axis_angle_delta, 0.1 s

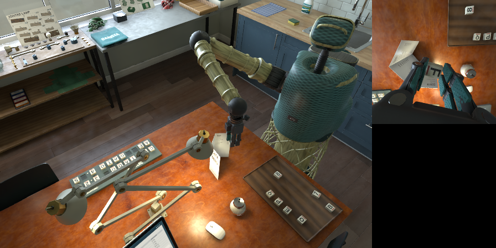R 591 -144 280, 0 1 -100, 53 85 1, 35. Base. Camera 1390 313 1301, -50 -50 -71, -68 73 -3

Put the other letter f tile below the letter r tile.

position: 2.1 -6.2 0.8; rotation: -0.34 0.01 0.94 1.9; gripper: 2.1
base: 0.0 0.0 0.0
